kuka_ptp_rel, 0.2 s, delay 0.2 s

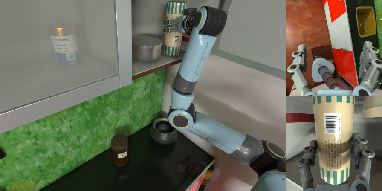R joints 106 13 84 -63 -106 -10, 386 -544 819, 29 -93 -25, 95 30 -1, 71. L joints 40 128 97 128 -87 -138, 310 504 638, 59 -1 -80, 48 -80 36, 104. Torso joints 482. Camera 461 150 952, 5 -82 -57, -100 -8 3

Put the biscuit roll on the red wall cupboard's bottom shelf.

R: PTP_REL {A1 -0.05, A2 0.08, A3 0.02, A4 0.08, A5 -0.05, A6 0.01}
R: GRIP(96.1)
L: PTP_REL {A1 -0.07, A2 0.05, A3 -0.01, A4 0.04, A5 0.06, A6 -0.01}
